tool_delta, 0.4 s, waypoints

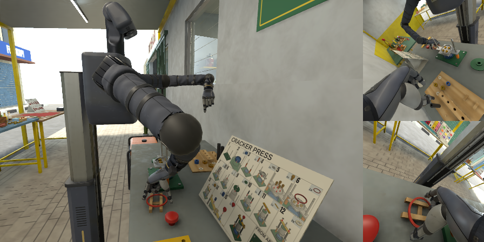R -94 441 686, 0 100 0, -98 0 20, 68, tips 15 -10 123, 15 102 125, 6 43 74, -10 40 66, -21 39 59. L 151 134 1174, 0 100 0, 16 0 99, 16, tips 15 -25 124, 15 -69 125, 6 -44 74, -10 -40 66, -21 -39 59. Base. Camera 466, 0 17 98, 100 -1 0

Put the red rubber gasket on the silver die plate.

R500500500501500501487t500508501i500496500m500500500r500500500l500500499 L500501501500500500499t500500500i500500500m500500500r500500500l500500500 B500500499
